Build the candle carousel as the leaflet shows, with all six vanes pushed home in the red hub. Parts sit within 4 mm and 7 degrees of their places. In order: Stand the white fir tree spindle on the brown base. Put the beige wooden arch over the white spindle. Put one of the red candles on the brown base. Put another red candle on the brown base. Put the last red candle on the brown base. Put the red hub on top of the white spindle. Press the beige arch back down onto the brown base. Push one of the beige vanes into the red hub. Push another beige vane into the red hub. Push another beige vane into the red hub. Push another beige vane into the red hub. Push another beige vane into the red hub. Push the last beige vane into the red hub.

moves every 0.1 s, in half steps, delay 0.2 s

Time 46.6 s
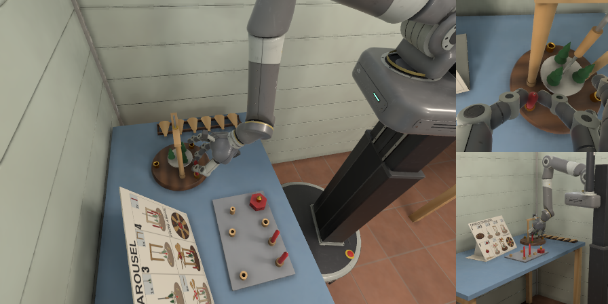C549 R483666380430572500495496600011t500483675i530595676m500517677r470595676e531518385

Rt500493501i500517491r500520489
Ri500516490r500518489
Ri500515489m500502501r500513491
Rt500498500i500513490r500511492
hold
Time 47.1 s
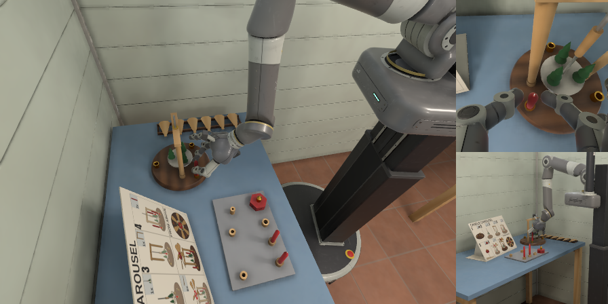C549 R483667380430572500495496600025t500475676i530611667m500524677r470613666e531518385

Rt500499500r500505496
Ri500502498
hold
R504496499t500498500m500502500
R516484500
R528470500
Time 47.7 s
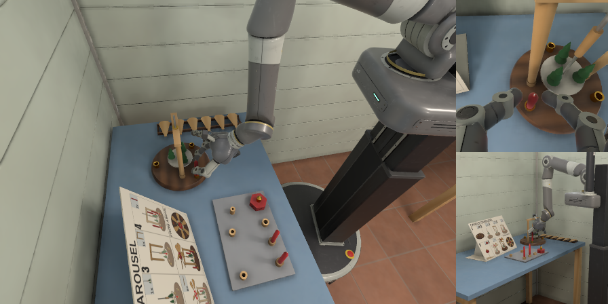C549 R483666380430572500495496600028t500474676i530624657m500525678r470625657e531518385

R539460497499496498500
R543458493498492494500
R538460489495484488500
R535466486493478482500
R537470488493474479500
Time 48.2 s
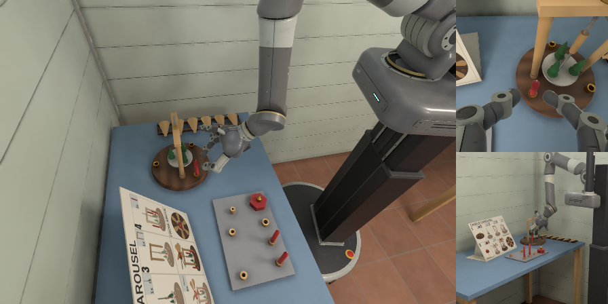C549 R492657378433574496491497600032t500472676i530624657m500527678r470625657e534509386

R539472488492470481500
R546474483490468482500e525456555
R552478481489468483500e523466556
R558484476489466486500
R565492469488466489500
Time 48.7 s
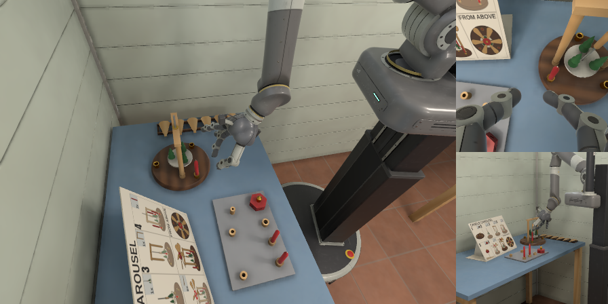C549 R503649374449582475466507594032t500472676i530625657m500527678r470625657e541495397

R570498463488466495500
R577506455489464499500
R579512448489466506500e482532510
R580516439489466509500e474544490
R576520435492468512500
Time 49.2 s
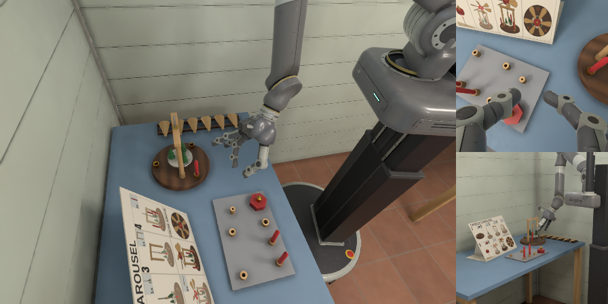C549 R523648363465581454439517577032t500472676i530625657m500527678r470625657e543494409

R575522433496470517500
R570524431495472519500
R565524428497472521500
R558526426501476520500e472570435
R549526428501482517500e478566430
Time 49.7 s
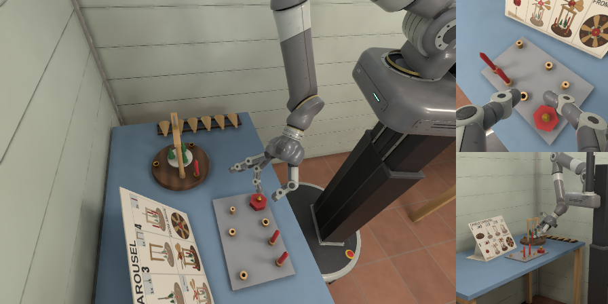C549 R543654345468574440417510555032t500472676i530625657m500527678r470625657e534509402

R533528439502488512500
R514524457
R502516477
R498508491
R499504496
